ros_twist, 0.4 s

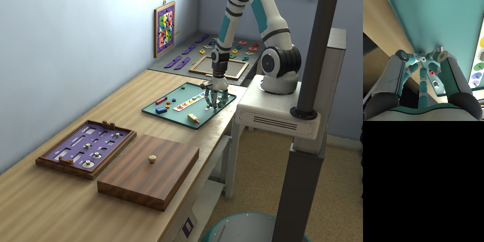R 359 -256 46, 0 0 -100, 9 -100 0, 25, tips 0 -20 146, 20 -6 147, 12 17 147, -12 16 146, -20 -6 146. Base. Camera -74 1402 866, 30 -83 -48, -93 -37 4

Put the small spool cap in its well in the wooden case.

twist: {linear: {x: -0.002, y: 0.001, z: -0.017}, angular: {x: 0.00, y: 0.00, z: 0.00}}
gripper: {position: 0.025}
thumb: {thumb_x: 0.000, thumb_y: 0.000, thumb_z: 0.000}
index: {index_x: 0.000, index_y: 0.000, index_z: 0.000}
middle: {middle_x: 0.000, middle_y: 0.000, middle_z: 0.000}
ring: {ring_x: 0.000, ring_y: 0.000, ring_z: 0.000}
little: {little_x: 0.000, little_y: 0.000, little_z: 0.000}
cmd_vel: {linear: {x: 0.000, y: 0.000}, angular: {z: 0.000}}
